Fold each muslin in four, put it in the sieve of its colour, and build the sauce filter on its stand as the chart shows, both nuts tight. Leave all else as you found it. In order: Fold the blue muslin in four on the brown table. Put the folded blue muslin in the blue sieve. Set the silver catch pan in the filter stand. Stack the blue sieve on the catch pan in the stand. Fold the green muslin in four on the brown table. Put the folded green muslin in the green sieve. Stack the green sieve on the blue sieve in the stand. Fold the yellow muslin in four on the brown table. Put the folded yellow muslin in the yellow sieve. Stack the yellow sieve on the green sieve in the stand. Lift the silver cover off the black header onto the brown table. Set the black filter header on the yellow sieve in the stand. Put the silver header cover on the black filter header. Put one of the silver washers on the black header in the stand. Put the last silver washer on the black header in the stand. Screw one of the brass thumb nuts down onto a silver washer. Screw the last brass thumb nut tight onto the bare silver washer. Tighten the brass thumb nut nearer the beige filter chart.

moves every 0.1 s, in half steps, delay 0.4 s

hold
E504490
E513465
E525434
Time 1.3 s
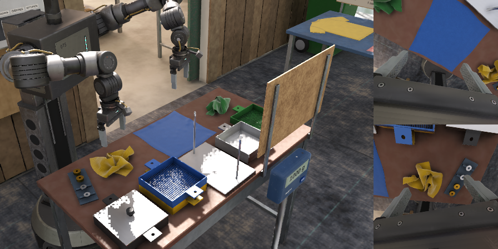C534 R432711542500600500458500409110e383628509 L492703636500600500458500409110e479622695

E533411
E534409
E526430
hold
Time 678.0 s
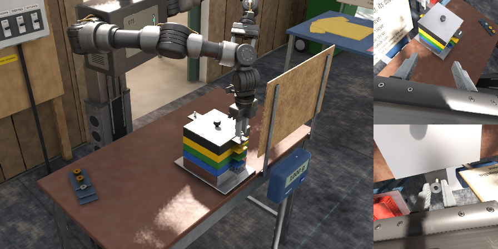C534 R549705540500600500569500572023e488621550 L555665626478571433405500531071e563619735

R500504500
R499504498
hold
hold
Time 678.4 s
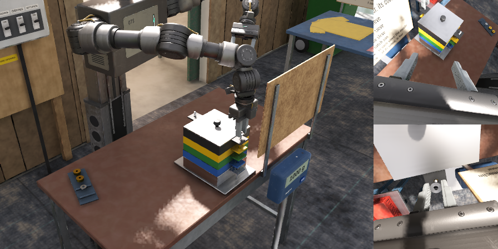C534 R549706541500600500569500572023e488621551 L555665626478571433405500531071e563619735

hold
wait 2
R501498502
hold
hold
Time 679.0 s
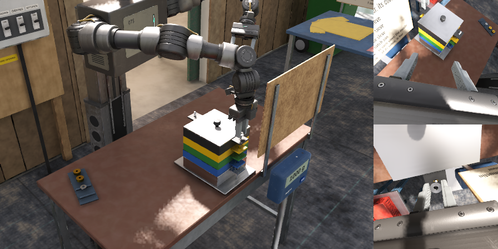C534 R549707541500600500569500572023e488621550 L555665626478571433405500531071e563619735

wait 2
R497502499
R497506499
R500508500
R500506500
R500506500
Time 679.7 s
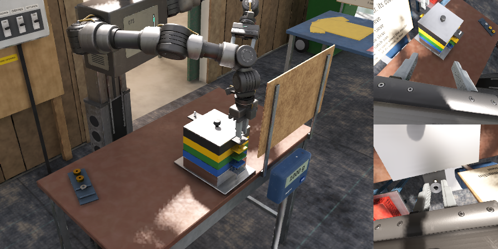C534 R549707541500600500569500572023e488621551 L555665626478571433405500531071e563619735

R500506500
R500506500
R500506500
R500506500498500501500
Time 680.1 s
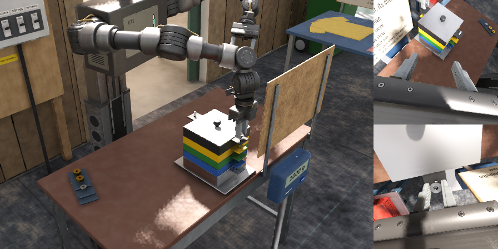C534 R549708541500600500569500572023e488622550 L555665626478571433405500531071e563619735

R497506499
R498506501
R499508498
R500508500
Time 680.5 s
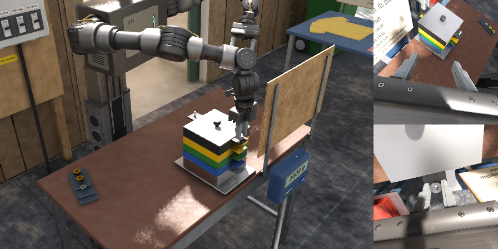C534 R549709541500600500569499572023e488623550 L555665626478571433405500531071e563619735

R500506500
R500502500
hold
hold
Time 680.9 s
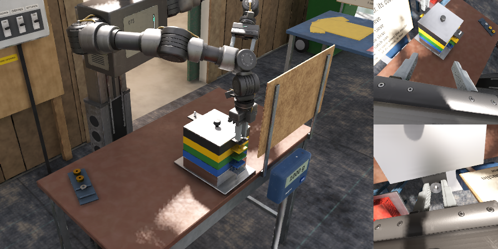C534 R549710541500600500569500572023e489624551 L555665626478571433405500531071e563619735

R500502500500500500510
hold
hold
R499500498
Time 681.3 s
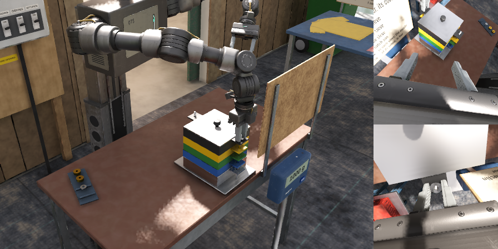C534 R549711541500600500569500572023e489625551 L555665626478571433405500531071e563619735

hold
hold
hold
R498486501503500501500
R499472503
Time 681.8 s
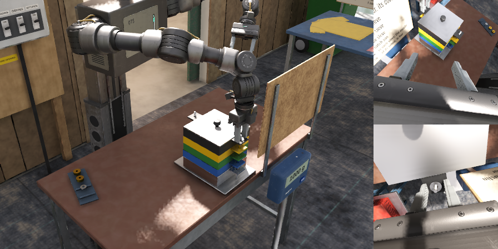C534 R549712541500600500569500572033e489625551 L555665626478571433405500531071e563619735

R500462500
R497466499500502500500
R491470494
R486476490500504500500
R488484489
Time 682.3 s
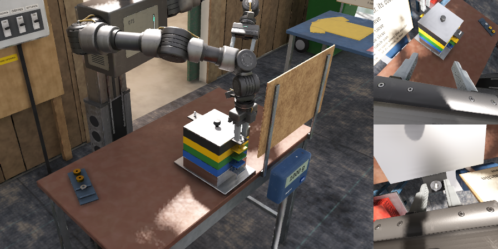C534 R549709541500600501570500572033e488623551 L555665626478571433405500531071e563619735

hold
hold
hold
hold
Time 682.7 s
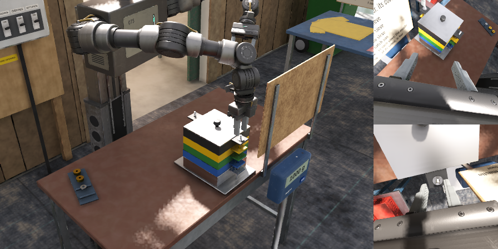C534 R548703540500600501571500571033e487619549 L555665627478571433405500531071e563619735

hold
R483500490500506500500
R466500479500512500500
R444500468500518500500
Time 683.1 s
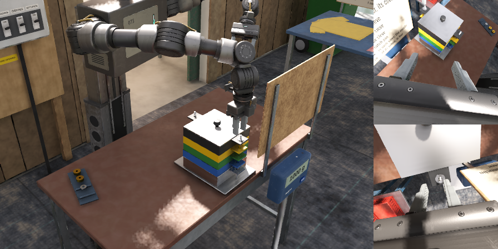C534 R547702539500600501571500570033e486618548 L555665626478571433405500531071e563619735

R430500461500520500500
R422498457500524500500
R418498459500524500500
R420500465500526500500
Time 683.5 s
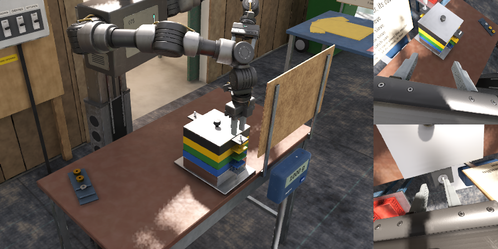C534 R544702538500600500574500568033e484617544 L555665627478571433405500531071e563619735

R420500468500526500500e429490435
R422500471500526500500
R421500474500524500500
R422502478500524500500
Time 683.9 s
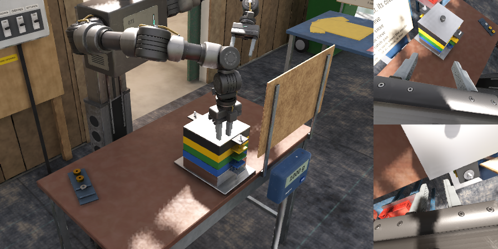C534 R530702530500600500583500556033e471615527 L555665626478571433405500531071e563619735

R420504480500526500500e431490460
R419508485501528502500e433486466
R416510490501528502500e431492467
R416514495501526502500e431502467
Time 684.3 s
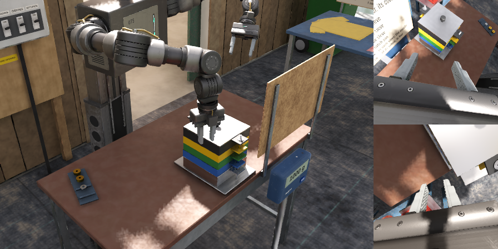C534 R514702524501600500591499540033e457613515 L555665626478571433405500531071e563619735

R415516496500528500500e430510468
R413520497500528500500
R410522499500528500500
R412524502501526502500
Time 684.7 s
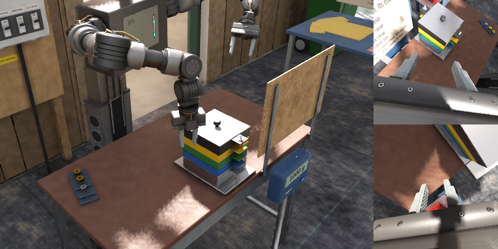C534 R498704521501600500597500523033e443612508 L555665626478571433405500531071e563619735

R413524504501526502500
R412526507501528502500
R412528507500528500500
R414528506500528500500
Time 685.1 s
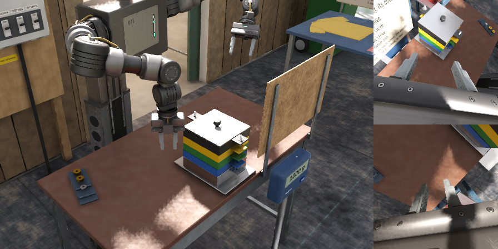C534 R481707520501600500600499504033e428615501 L555665626478571433405500531071e563619735

R416530505500526500500e429520493
R417530506501526502500
R420530507500526500500
R421532506500530500500
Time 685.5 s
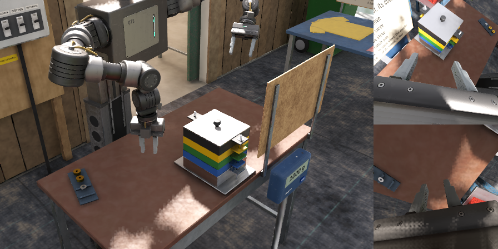C534 R464713521501600500599499485033e413619498 L555665626478571433405500531071e563619735

R423532504500532500500
R426534505501532502500
R427538504500532500500
R429544506500532500500
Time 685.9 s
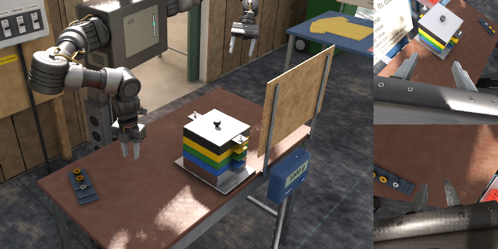C534 R448718522500600500595500468033e399624496 L555665626478571433405500531071e563619735

R429546506500532500500
R429550506500534500500e428534523
R429552506500534500500e429536524 Le502504499
R430554507500534500500e432530528
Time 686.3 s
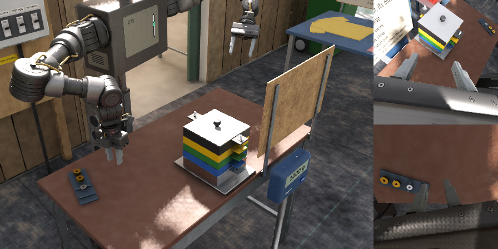C534 R433725523500600500585500448033e384630498 L555665626478571433405500531071e563619735

R432556508498532501500e440522526
R435558508500532500500
R435558508500532500500
R447548505500528500500
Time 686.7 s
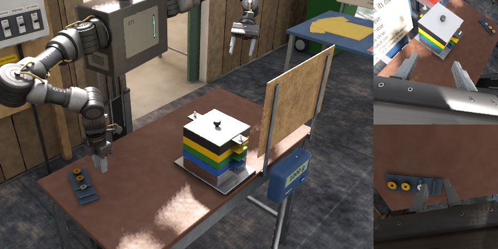C534 R419735524501600500571500430033e370637502 L555665626478571433405500531071e563619735

R460536506500520500500
R481520504500510500500
hold
R502500499
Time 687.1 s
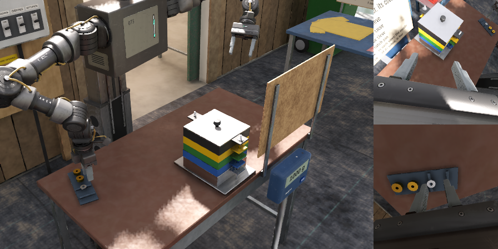C534 R406747526500600500554500416033e359641507 L555665626478571433405500531071e563619735

hold
hold
R500506500
R501512502
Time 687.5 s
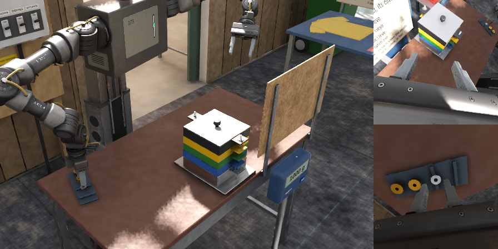C534 R400752527500600500546500411033e357641508 L555665626478571433405500531071e563619735

R501520502
R500524500
R500528500
R500528500
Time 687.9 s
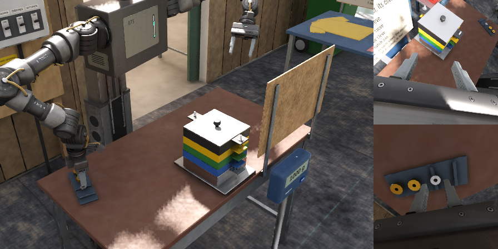C534 R400752527500600500546500411033e357641508 L555665626478571433405500531071e563619735

R501522502e511514498
R502516499
R500508500
hold
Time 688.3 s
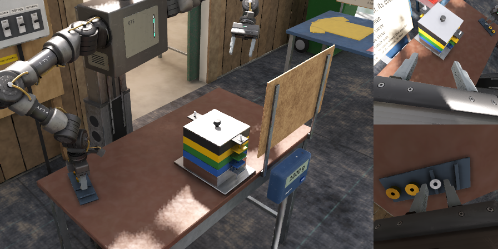C534 R401757527500600500546500411033e360643507 L555665626478571433405500531071e563619735

hold
R499500503502500499467
hold
hold
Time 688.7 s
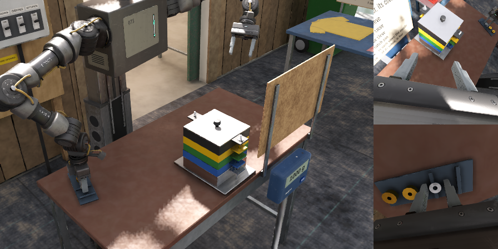C534 R401760527500600500546500411033e362645506 L555665626478571433405500531071e563619735

hold
hold
hold
hold
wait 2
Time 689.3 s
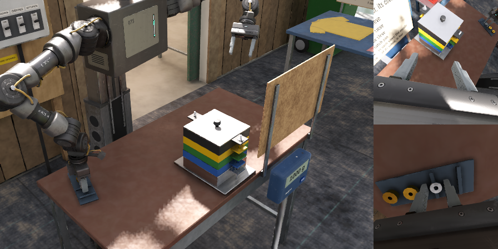C534 R401760527500600501546500411033e361645506 L555665626478571433405500531071e563619735

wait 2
R502484496
R505464494
R512442489
R520432486498498501500
R528432481498486501500
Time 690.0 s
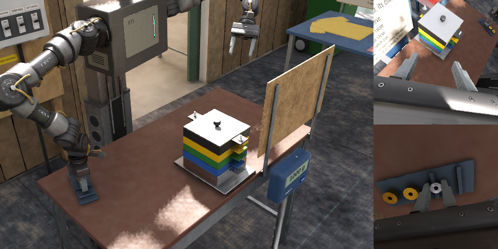C534 R401760527500600500546500411023e361645506 L555665626478571433405500531071e563619735

R539438478498472501500
R552444476500464500500
R563448479500462500500
R573452479500462500500
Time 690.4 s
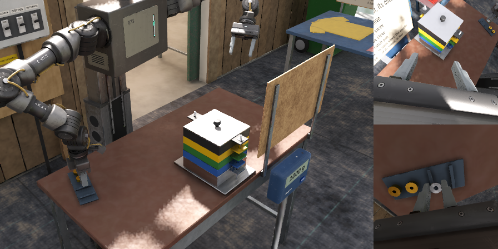C534 R403751525501600500546500411023e357641508 L555665626478571433405500531071e563619735

R580454482500464500500
R584456484500464500500
R586458487500464500500
R585462493500464500500e587488474
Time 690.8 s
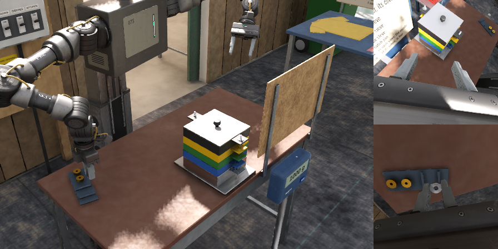C534 R412739521501600500564499423023e361640506 L555665626478571433405500531071e563619735

R584462498500464500500e591476476
R577462506500464500500e586466480
R571462512500464500500e583456487 Le500500500
R564462519500462500500e576450491
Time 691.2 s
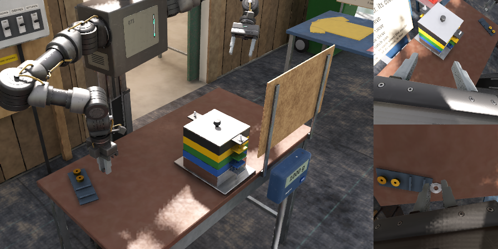C534 R428730517501600500581499441023e374639500 L555665626478571433405500531071e563619735

R562462523500464500500e578454497
R562460530500464500500e575454499
R564462533500464500500e585450507
R567462537500462500500e586452511
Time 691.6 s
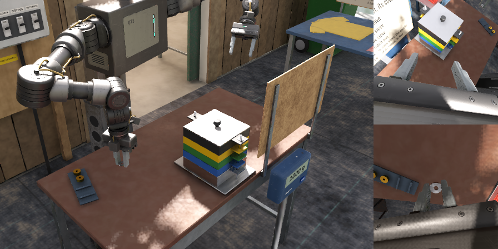C534 R444723518500600500593500463023e391633497 L555665626478571433405500531071e563619735

R570460542500462500500e585458514
R571462546502464499500e579468516
R569466547502464499500e581470522
R568470550500464500500
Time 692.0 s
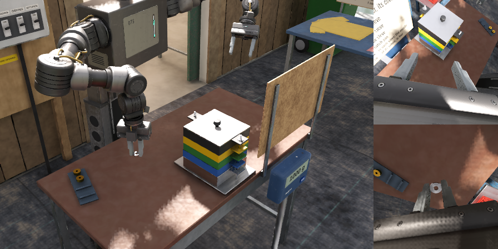C534 R456715523500600500599500487023e407624497 L555665626478571433405500531071e563619735

R567474551500464500500e587466535
R565480555500464500500e582458538
R563484556502464499500e576466540
R558490560502466499500
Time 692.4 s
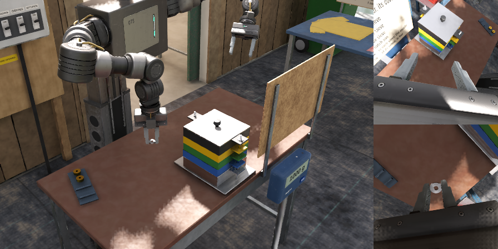C534 R470708532500600500599500513023e423616500 L555665626478571433405500531071e563619735

R555492562500472500500
R549496564500476500500
R548498569500476500500
R544498574502476499500
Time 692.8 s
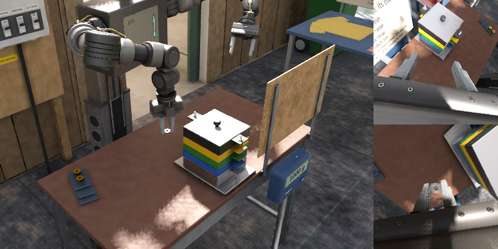C534 R483704542500600500593500537023e440609507 L555665626478571433405500531071e563619735

R543498577501478497500
R542498578501478497500e564492558
R539500578500478500500
R539502578500480500500
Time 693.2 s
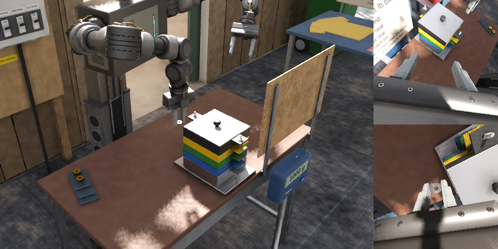C534 R493702555500600500584500554023e454608515 L555665626478571433405500531071e563619735

R541508577500486500500
R529518553500492500500
R513524525500496500500
R502518503
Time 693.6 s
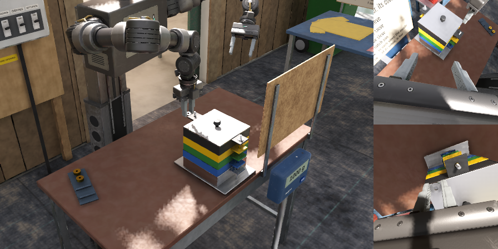C534 R501702570500600500575500566023e467607526 L555665626478571433405500531071e563619735

hold
hold
hold
hold
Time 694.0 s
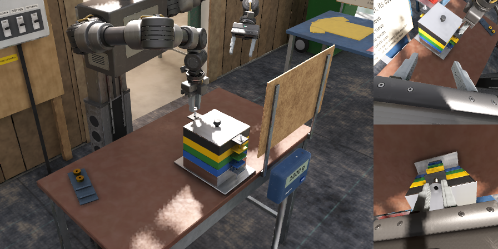C534 R507705581500600500570500571023e476610535 L555665627478571433405500531071e563619735

hold
hold
R498502501
hold
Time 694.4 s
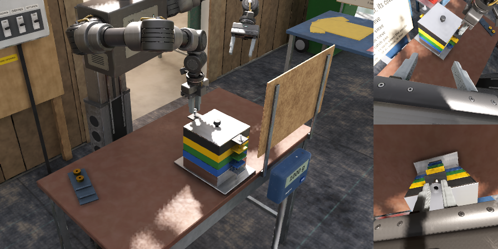C534 R507706581500600500570500571023e476610535 L555665626478571433405500531071e563619735

R499504503
R500506500
R500506500
R500504500
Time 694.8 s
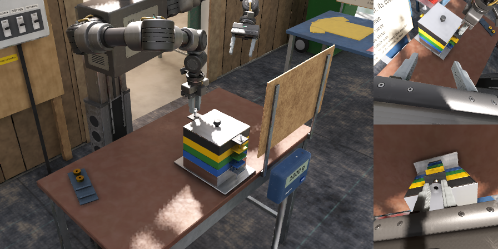C534 R507706581500600500570500571023e476610535 L555665626478571433405500531071e563619735

R500504500
R500506500
R500506500
R500506500
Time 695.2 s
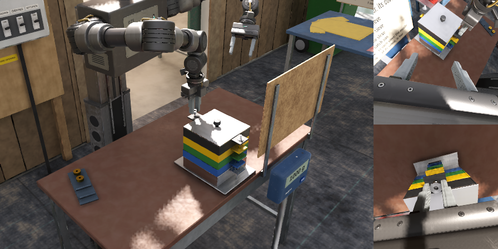C534 R507707581500600500570500571023e477611536 L555665626478571433405500531071e563619735

R500506500
R499506498
R499506498
R500506500
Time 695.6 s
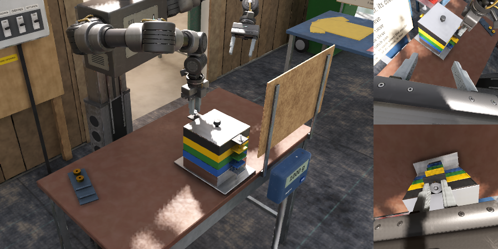C534 R507708581500600500570500571023e477612536 L555665626478571433405500531071e563619735

R500506500
R498506501
R498506501
R500506500
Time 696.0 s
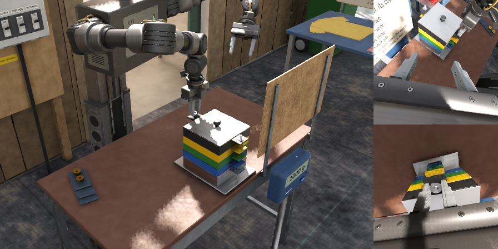C534 R507710581500600500570500571023e477613536 L555665626478571433405500531071e563619735

hold
hold
hold
R497500499500500500510
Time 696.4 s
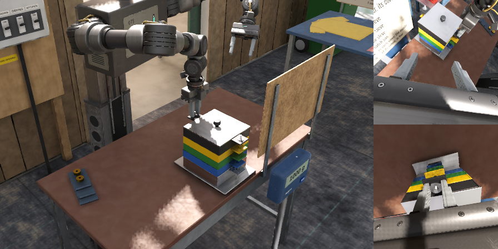C534 R507711582500600500570500571023e478614536 L555665626478571433405500531071e563619735

hold
hold
R500500500
hold
hold
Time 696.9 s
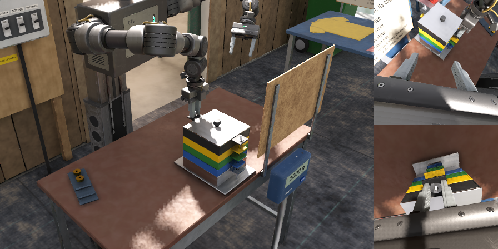C534 R507711581500600500570500571023e478614536 L555665626478571433405500531071e563619735

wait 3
R500486500
R500472500
R500466500
R499470498
R496472491
